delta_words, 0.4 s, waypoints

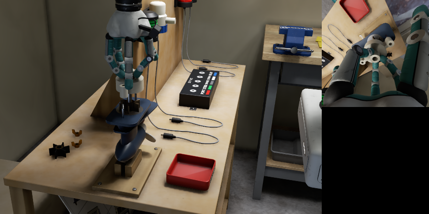R -69 329 914, 0 100 0, -97 0 25, 21, tips 0 -18 146, 106 -34 135, 11 15 147, -11 17 147, -105 -34 136. Base. Camera 606, 1 42 91, 100 -2 0

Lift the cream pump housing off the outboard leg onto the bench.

R left 28 up 48 near 5 tipaway 0 close 15t500509496i492503505m495492496r504493496l511503507 B500500500
